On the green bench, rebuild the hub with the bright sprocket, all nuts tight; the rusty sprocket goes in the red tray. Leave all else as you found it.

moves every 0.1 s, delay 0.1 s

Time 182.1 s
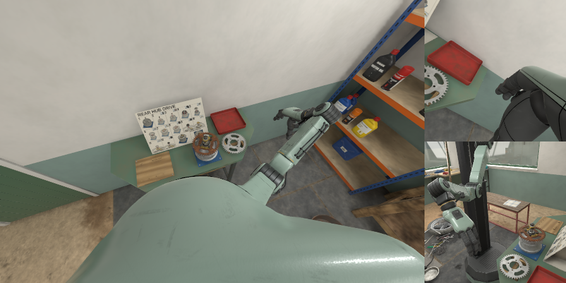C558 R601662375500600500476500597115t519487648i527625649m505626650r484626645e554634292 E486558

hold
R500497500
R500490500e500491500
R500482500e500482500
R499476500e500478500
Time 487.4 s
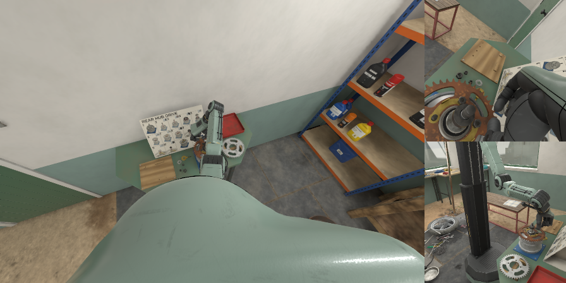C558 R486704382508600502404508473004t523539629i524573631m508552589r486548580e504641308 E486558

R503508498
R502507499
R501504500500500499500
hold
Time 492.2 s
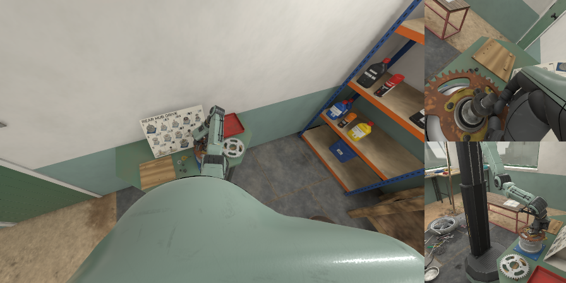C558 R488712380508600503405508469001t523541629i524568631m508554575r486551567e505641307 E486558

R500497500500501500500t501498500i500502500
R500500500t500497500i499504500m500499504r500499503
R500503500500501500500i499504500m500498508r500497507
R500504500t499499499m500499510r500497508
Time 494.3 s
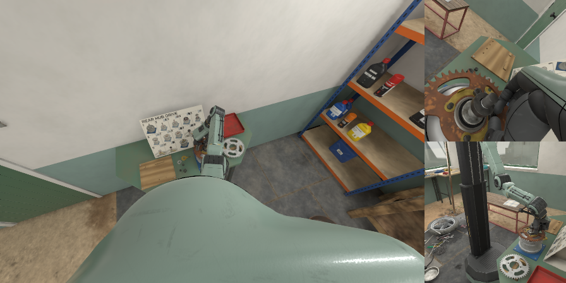C558 R488712380508600503405508469000t522541629i524568631m508552582r486549573e505641308 E486558

R500500500500493500500
R499500499500486500500m500500496r500501497
R499500499500474500500
R499500498500463499500m500501498r500501497
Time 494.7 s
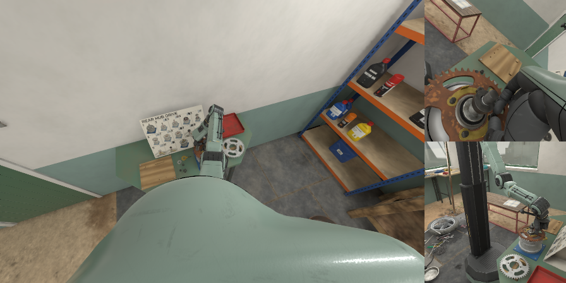C558 R487712380507600505415508448000t522541629i524568631m508552577r486550570e503637313 E486558

R499500498500458499500
R500500498499460500500
R500500499499476500500
R500500500500492500500
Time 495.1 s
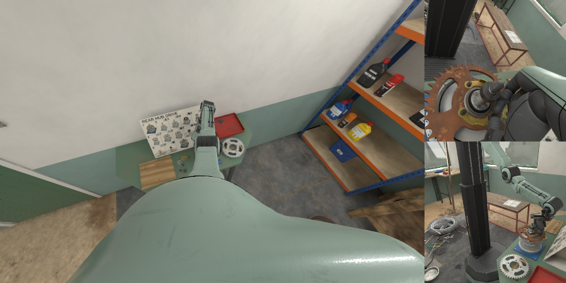C558 R487712379504600507453508412000t522541629i525568631m508553576r486551568e498626323 E486558

R500500500
hold
Rt501513493i502488493m500501499r500501500
R500499500t501505498i501496498m500501500
R500497500500503500500t500499500i500501500m500499500r500499500
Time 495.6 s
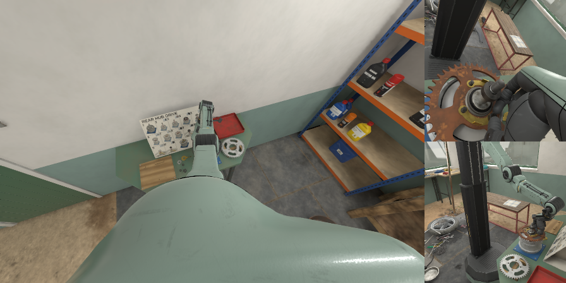C558 R487712379503600508454508412001t522541629i524568631m508554576r486551568e498626322 E486558

R500496501500518500500m500499501r500499500
R500497502500534500500t500498500
R501499501500541500500t500497500i499504500m500500503r500499503
R502500501500543500500i499504500m500500507r500499506
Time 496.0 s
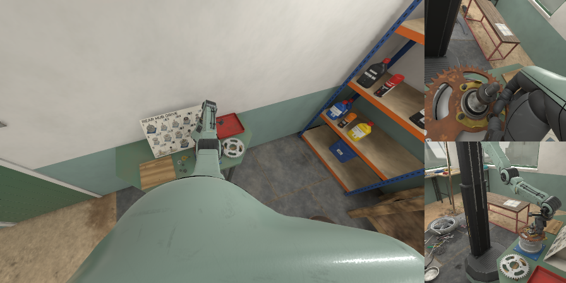C558 R487711380506600506427509433002t522540629i524569631m508553577r486550568e502634315 E486558

R501502501500544500500t500499500m500499508r500498507
R500503501501544501500m499500507r500499507
R501504501501543501500t500501500m499500506r500499506
R501503500500531500500m500500503
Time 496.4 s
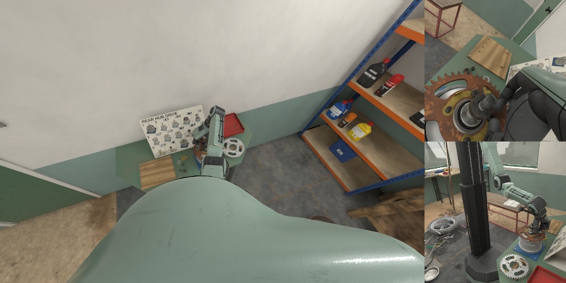C558 R488712380509600501401509492005t522538629i524573631m508552586r486548577e506647300 E486558

R501501500500513500500m500500503
hold
hold
Ri500499500
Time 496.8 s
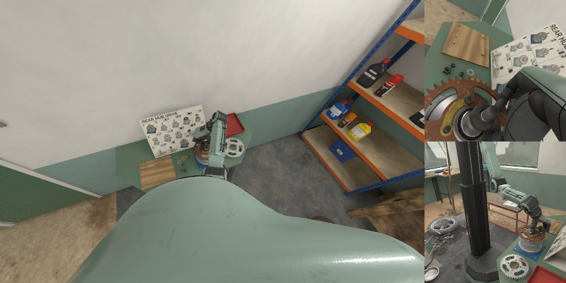C558 R488712380509600499401509511004t522539629i524574631m508552589r486548579e506649297 E486558

R500500500501499500500t500504500i501495500
R500500499501498500500t500505500i501494500
R499500500500497500500i501494500
R499500500500492500500t500499499i500494499
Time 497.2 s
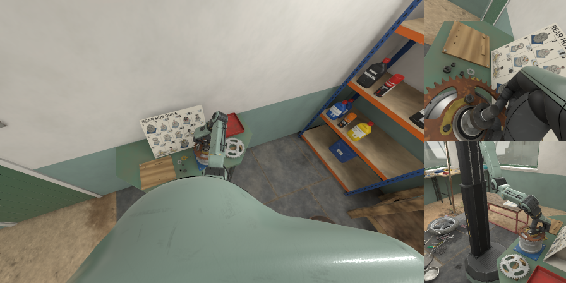C558 R488712380509600500401509509000t522542629i525569631m508552590r486548579e506648298 E486558

R499501500500486500500t500503498i500497498m500500499
R499501499499474500500t501507496i501494496m500500496r500501497
R499500499499463500500t501510495i501492495r500500496
R499500499500459500500i502492495m500500496
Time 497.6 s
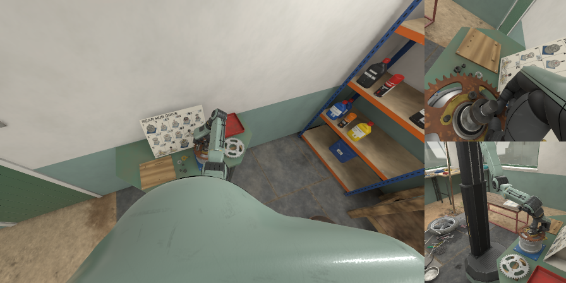C558 R488712380508600502403508478000t522541629i524568631m508552587r486549578e505641308 E486558

R499500498500459500500t501510495i502491495m500500496r500500497
R499500498500458500500m500500496r500500497
R500500498500458500500m500500496r500501497
R500500498500466500500m500500496r500501497
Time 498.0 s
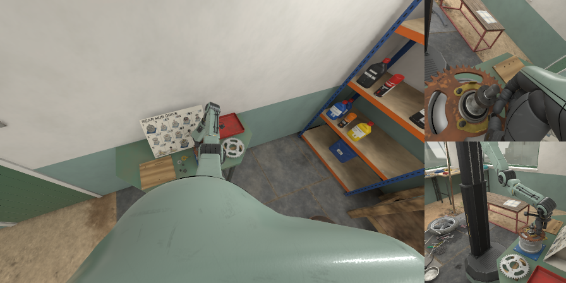C558 R487712379505600507435508425000t522541629i525568631m508552582r486548573e500629320 E486558

R500500499500483499500
Rm500500497r500501497
hold
Rm500501498r500501497
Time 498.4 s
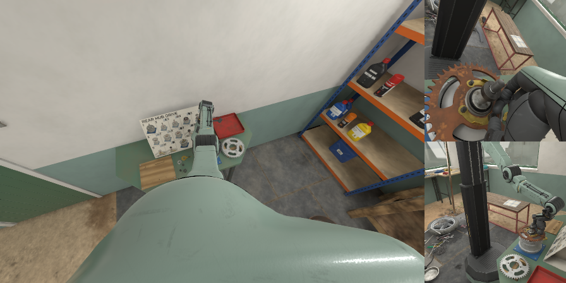C558 R487712379504600508454509412000t522541629i525568631m508552578r486550570e498627322 E486558

R500499500t501506498i501495498r500500499
R500498500t500501500i500499500m500500501r500500501
R500497500500508500500t500499500i500501500r500499502
R500496501500525500500
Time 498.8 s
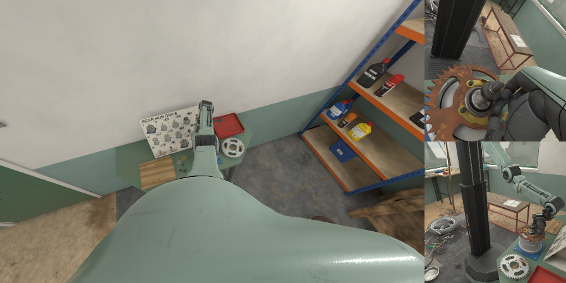C558 R487712379504600508452509413000t522541629i525568631m508553577r486550569e498628321 E486558

R501498502500538500500t500498500i500502500
R501500502500542501500t500497500i499505500m500499505r500499504
R501501502500543501500t500498500m500500507r500499507
R501502501500544500500t500500499i499503499m500500507r500499507
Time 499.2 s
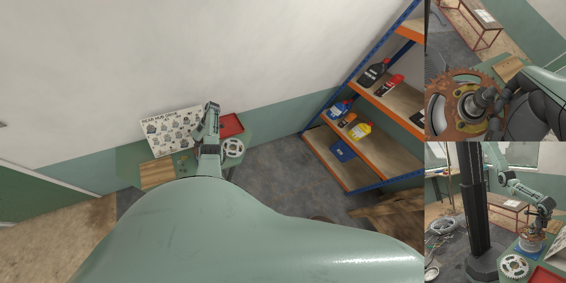C558 R487711380508600504413509451004t522539629i524572631m508552581r486549572e504639311 E486558

R501503501501544500500m500501506r500500505
R501503501501539500500t500501500m500500503
R501501500501523501500m500500503r500500502
R501501500501508501500
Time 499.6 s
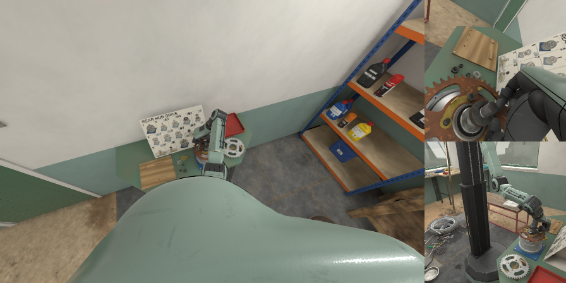C558 R488712380509600499401509509005t522539629i524574630m508552588r486548579e506649297 E486558

hold
hold
R500500500500499500500t500502500i500498500
R500499500500498500500t500504500i501495500
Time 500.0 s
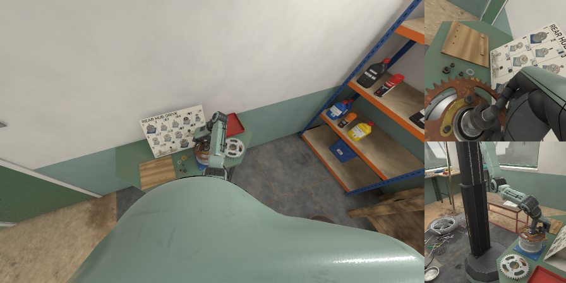C558 R488713380508600499401508512005t522539629i524574630m508552589r486548580e506649296 E486558

R500499500500498500500t500504500
R499500500500497500500t500499500i500495500
R499500500500493500500i500495500
R499500500500486500500t500502498i500499499
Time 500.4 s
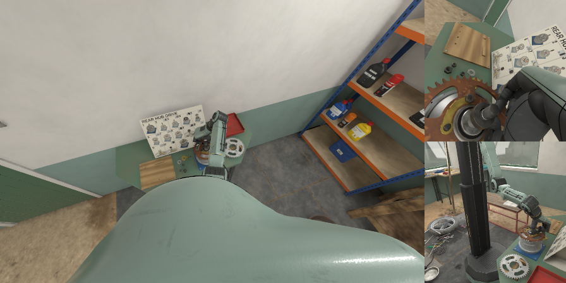C558 R488712380508600500401508507001t522541629i524569631m508552589r486548580e506648299 E486558

R499501499500474499500t501506497i501496497m500500498r500501497
R499500499500463499500t501509496i501494496m500500496r500500496
R499500498500459500500t501509496i501493496
R499500498499458500500t501510496i502492496m500500496r500500497
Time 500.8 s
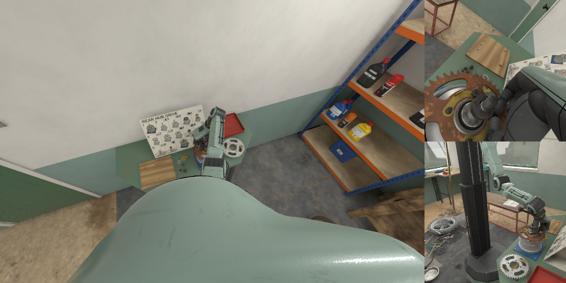C558 R487712380508600504407509463000t522541629i524569630m508552586r486549577e504639311 E486558

R499500498499458500500m500500496r500500497
R499500498500458500500m500500496r500500497
R500500498500466500500m500500496r500501497
R500500499500483500500m500500496r500501497
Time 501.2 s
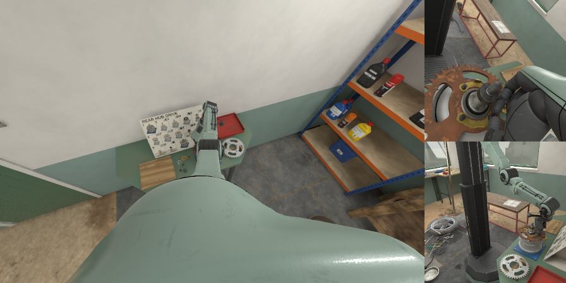C558 R487712379504600508447509416000t522542629i525569631m508552581r486549573e498627322 E486558

hold
Rm500501497r500501497
hold
R500499500t500505498i500495498m500500499r500500499
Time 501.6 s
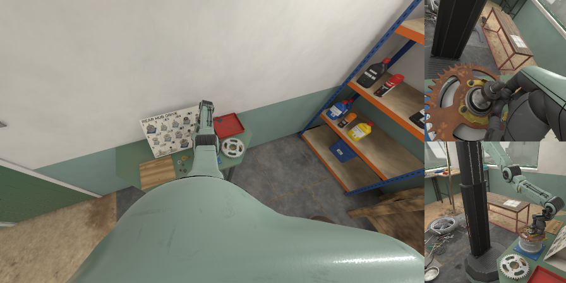C558 R487712379503600508454509412000t522542629i525569631m508553577r486550569e498626323 E486558

R500498500t500501500i500499500m500499501r500499502
R500497500500508500500t500499500i500501500m500499502
R500497501500525500500
R501498501500538500500t500498500i500502500
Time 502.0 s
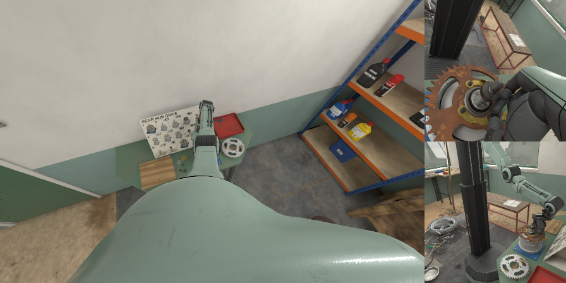C558 R487711379504600508445509417000t522541629i525569631m508552578r486549571e500630320 E486558

R501499502500543500500t500497500i499504500m500500505r500499504
R501501502500544500500t500498500m500500507r500499506
R501502502500543500500m500500508r500500506
R501503501501543500500m500500506r500500505
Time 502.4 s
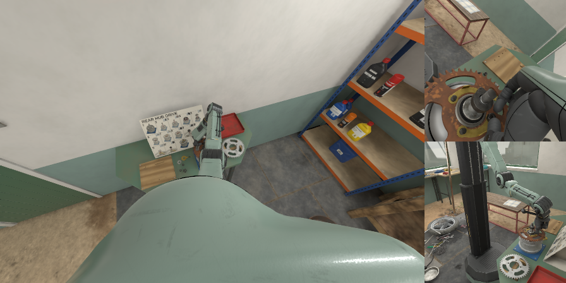C558 R487711380509600503406509467005t522539629i524573631m508552584r486548575e505642307 E486558

R501503501501540501500
R501502500501524501500t500501500m500501502
hold
hold
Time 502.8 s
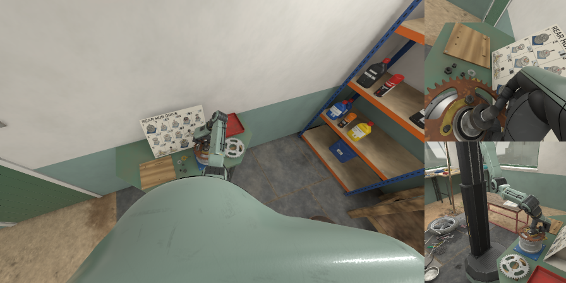C558 R488712380508600499401509512005t522539629i524573631m508552589r486548579e506649297 E486558

hold
Rt500502500i500497500
R500500500500499500500t500505500i500495500
R500500500500498500500i500495500
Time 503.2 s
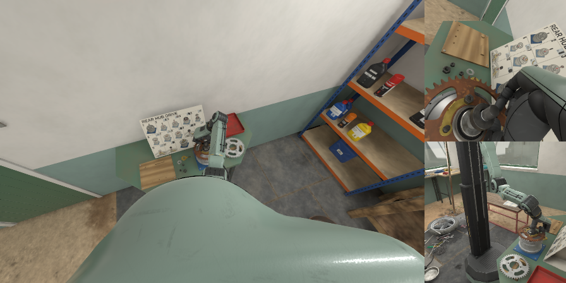C558 R488712380508600500401508511003t522540629i524572631m508553589r486548579e506649297 E486558

R499500500500497500500t500499500i501494500
R499500500500492500500t500501499i500498499
R499501499500486500500t501505497i501496497m500500498r500500498
R499501499500473500500t501509495i501494495m500500496r500500496
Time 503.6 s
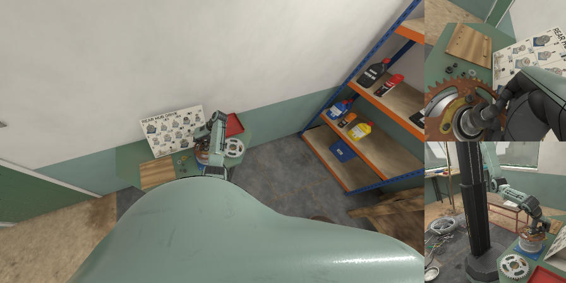C558 R488712380508600500400508502001t522541629i524568631m508553589r486548579e506647300 E486558

R499500499500462500500t501510495i502492495
R499500498499458500500m500500496r500500496
R499500498499458499500m500500496r500500497
R499500498500458499500m500500496r500501497
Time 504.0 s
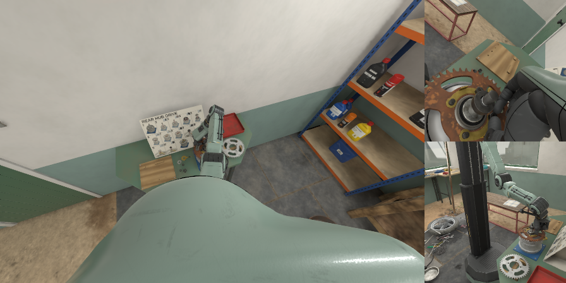C558 R487712380507600505415508448000t523542629i525569631m508553584r486548574e503635315 E486558

R500500497500458500500i501491496m500500496r500501497
R500500498500468500500
R500500499499485500500m500500497r500501497
Rm500500497r500501497
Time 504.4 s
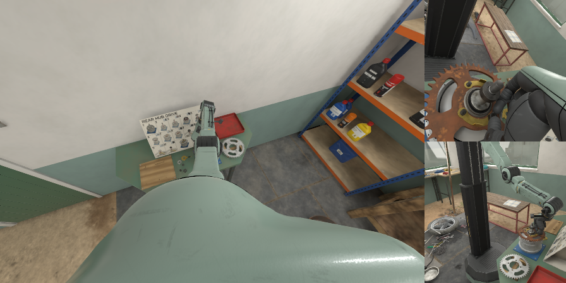C558 R487712379504600508453509412000t522541629i524569631m508553579r486549571e498626323 E486558

R500500500500500500500
Rm500501498r500502498
R500499500t501505498i501496498m500501500r500501500
R500498500t500500499i500499500m500500501r500499501
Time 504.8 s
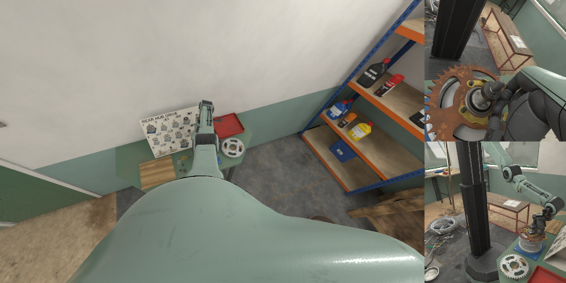C558 R487712379504600507454508412001t522541629i524568631m508554576r486552568e498626323 E486558

R500497500500510500500t500499500i500501500
R500496501501527500500
R501498502501538500500t500498500i500502500
R501500502500542500500t500497500i499505500m500499504r500499503
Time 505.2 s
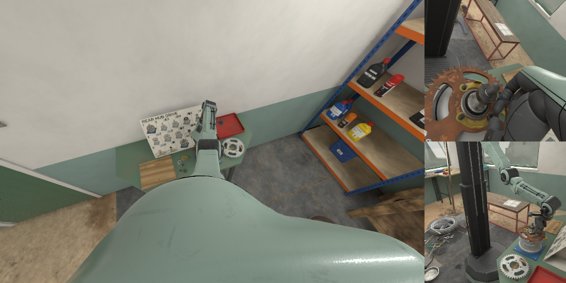C558 R487711380507600506427509433002t522540629i524570631m508553578r486550569e502633317 E486558

R501501502500544500500t500498500m500500507r500499507
R501502501500544501500m500499508
R501503501501544501500t500501500m500500507r500500506
R501503501501538500500m500499504r500500504
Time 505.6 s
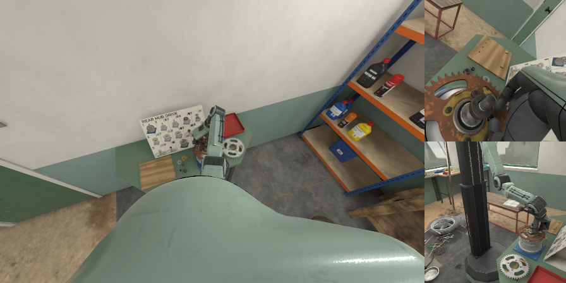C558 R488712380509600500401509492005t522539629i524574631m508552586r486549576e506645302 E486558

R500502500501522500500m500500503r500500503
Rr500500502
hold
hold
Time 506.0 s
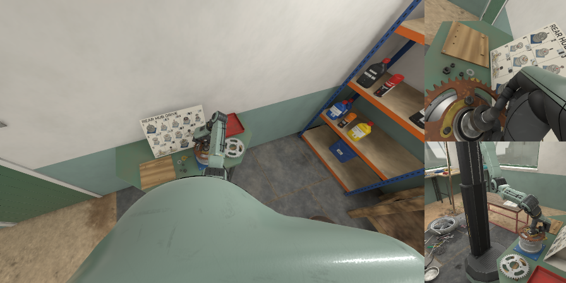C558 R488712380509600499401509512005t522539629i524574631m508552589r486549579e506649297 E486558

R500500500500499500500t500502500i501497500
R500500500500498500500t500504500i501494500
Rt500501500
R500500500500497500500t500499499i501494499
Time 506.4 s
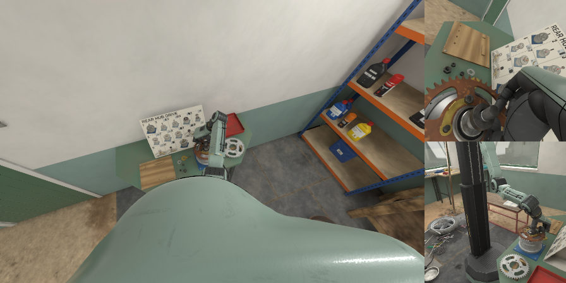C558 R488712380509600500401509510001t522541629i525569631m508552589r486549580e506649297 E486558

R499500500500492500500i501494499
R499500499500486500500t500502499i500498499
R500500499500475500500t500506498i500496497m500500497r500500497
R500500499500464500500t501510496i501494495m500500496
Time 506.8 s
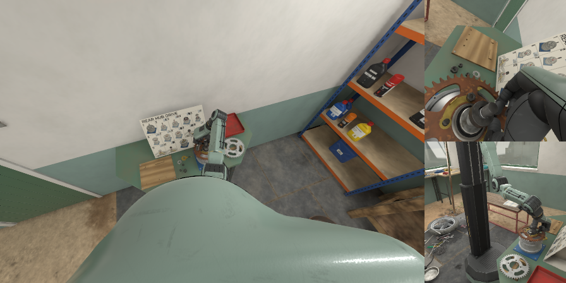C558 R488712380509600502401509486001t522540629i524568631m508552589r486549579e506645303 E486558

R499500499499459500500i502492495r500500496
R499500498499458500500t501510496i502491495m500500496r500500497
R499499498500458500500m500500496r500500497
R499500498500458500500m500500496r500500497
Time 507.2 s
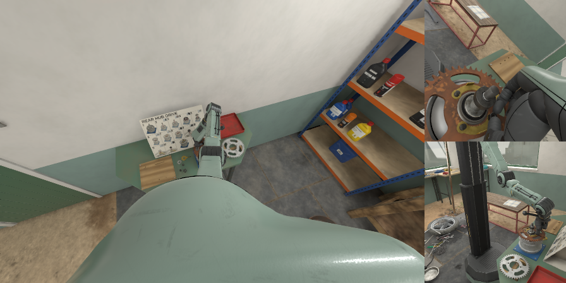C558 R487712379506600507429509430000t523541629i525568631m508552583r486549574e502632317 E486558

R500500498500466500500m500500496r500501497
R500500499500483500500
Rm500500496r500501497
R500500500500500499500
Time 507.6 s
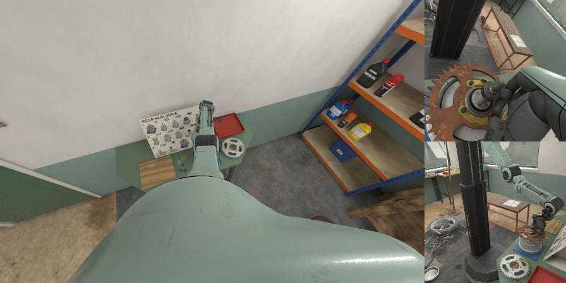C558 R487712379503600508454509412000t523541629i525568631m508552579r486550571e498627322 E486558

Rm500501498r500501497
hold
R500499500t500505498i500495498
R500498500t500501500i500499500m500499500r500499501
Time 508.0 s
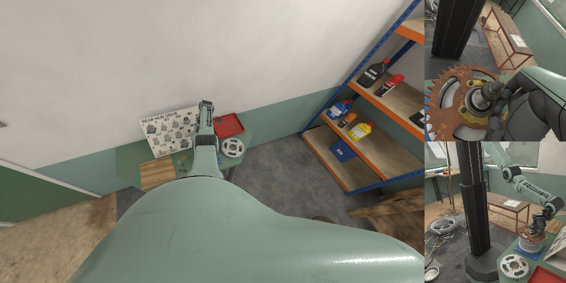C558 R487712379504600508454509412000t522541629i525568631m508553577r486551568e498627322 E486558

R500497500500508500500t500499500i500501500
R500497501500525500500
R501498501500538500500t500498500i500502500r500500501
R501499502500542501500t500497500i499505500m500500506r500499505
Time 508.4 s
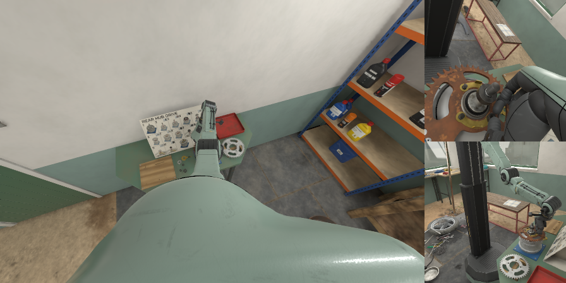C558 R487711379507600506428509432002t522540629i525569631m508552577r486550569e501633317 E486558

R501501502500543501500t500499500m500500507r500499507
R501502501500544500500m500500507r500499507
R501503501501544500500m500501507r500500505
R501503501501539501500r500500503
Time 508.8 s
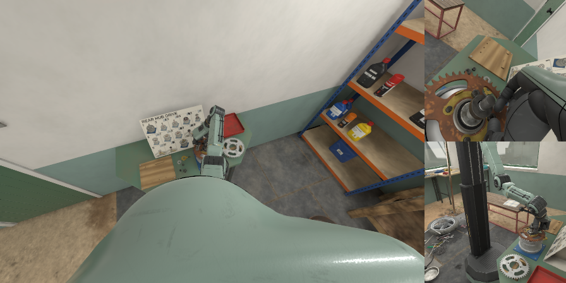C558 R488712380509600501401509491005t522539629i524574631m508552585r486549577e505645302 E486558

R500502500501523501500r500500502
R501501500501508500500m499500502
hold
Ri500500499
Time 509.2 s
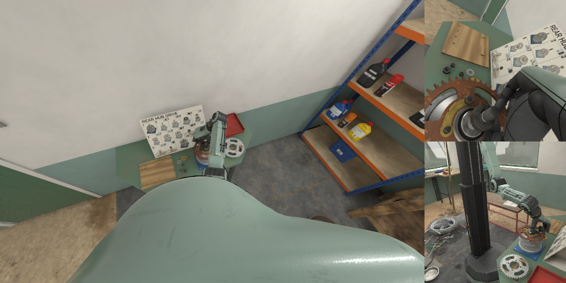C558 R488712380509600500401509512005t522539629i524574631m508552589r486549579e506649296 E486558

Rt500502499i501497499
R500500500500499500500t500505500i501495500
R500500500500498500500t500505500
Rt500499500i500495500
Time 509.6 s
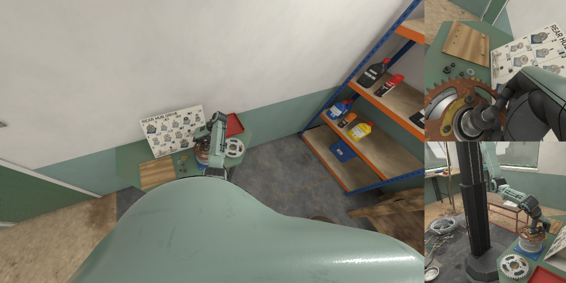C558 R488712380509600500401509510000t522542629i525570631m507552589r486549579e506649297 E486558

R499500500500497500500i500495500
R499500500500492500500t500502498i500498498
R499500499499485500500t501506497i501496497m500500497r500500498
R499501499499472500500t501510496i502493495m501500496r500500496
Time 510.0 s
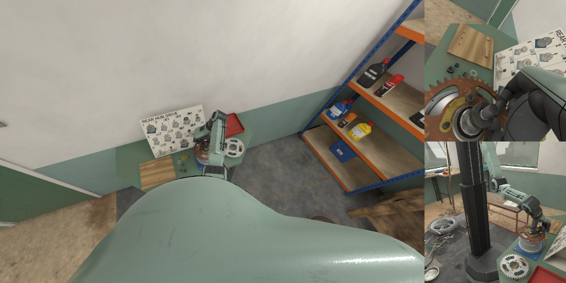C558 R488712380509600501400509498001t522540629i525568630m508552589r486549579e506647300 E486558

R499500499500461500500
R499500498500457500500t501510496i501492496m500500496r500500497
R499500498500458500500m500500496r500500497
R499500498500458500500m500500496r500500497
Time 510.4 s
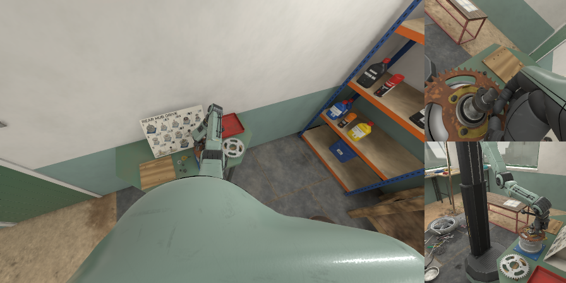C558 R487712379506600506420509440000t523541629i524568631m508552583r486549574e503635315 E486558

R499500498500458500500m500500496r500501497
R499500498499469499500m500500496r500501497
R500500499499487499500
Rm500501497r500501497
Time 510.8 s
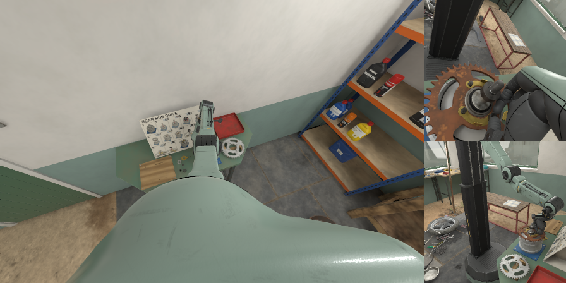C558 R487712379504600507454508412000t523541629i524568631m508552578r486550571e498626323 E486558

hold
Rm500501498r500501498
Rt501505498i501496498m500500501r500500501
R499498500t501500500i500501500m500499501
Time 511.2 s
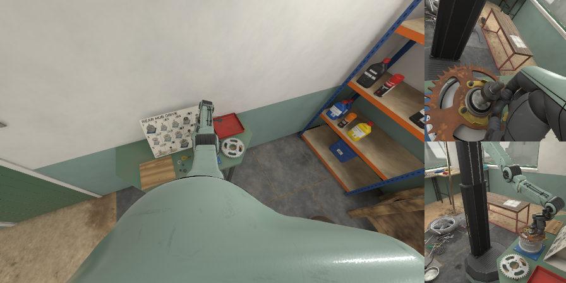C558 R487712379504600507454508412001t522541629i524568631m508554576r486551568e498626323 E486558

R499497501501511500500t500499500
R500497502501528500500t500499500
R502499501500539500500t499497500i499504500m500500503r500499503
R501500501500543501500i499504500m500500507r500499506
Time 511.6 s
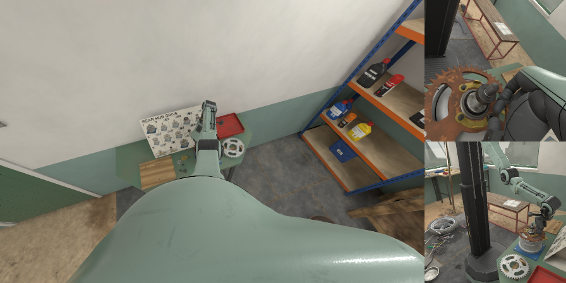C558 R487711380507600506426509434003t523540629i524570631m508553578r486550570e502633317 E486558

R501501502500544501500t500499500m500499508r500499507
R501502502501544500500m500500507r500499506
R501503501501544500500m500500505
R501503500501537501500r500500502
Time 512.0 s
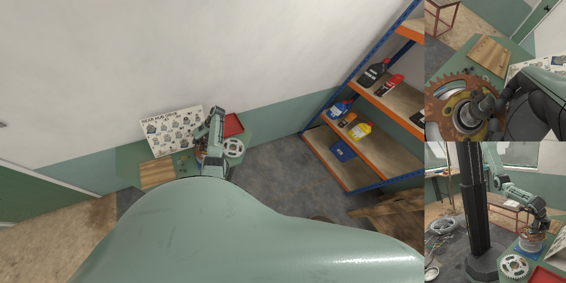C558 R488712380509600500401509494005t523539629i524573631m508552587r486548578e506646301 E486558

R501502501501520501500m500500502
Rr500500501
hold
hold
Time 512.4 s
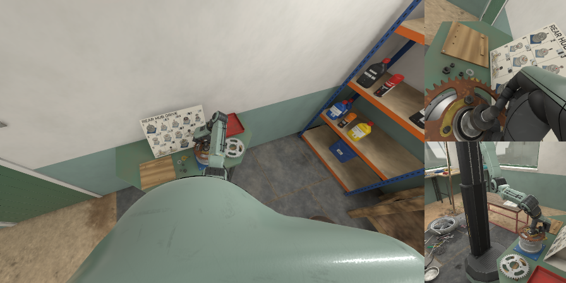C558 R488712380508600499401508512005t523539629i524573631m508552589r486549579e506649297 E486558

R500500499500499500500t500503500i501497500
Rt500505500i501495500
R500499500500498500500i501495500
R499500500500497500500t500499499i500495500
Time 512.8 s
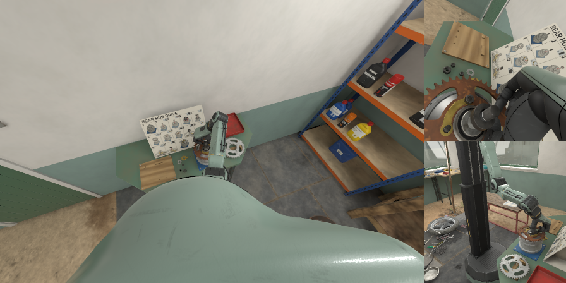C558 R488712380508600500401508510000t522542630i525569631m508552589r486548580e506649297 E486558

R499501500500493500500t500500499i500499499
R499501500500486500500t500504497i500497497m500500499r500500499
R499500499500473499500t501506497i501496497m500500497r500500496
R499500499500461499500t500507498i501495498m500500496
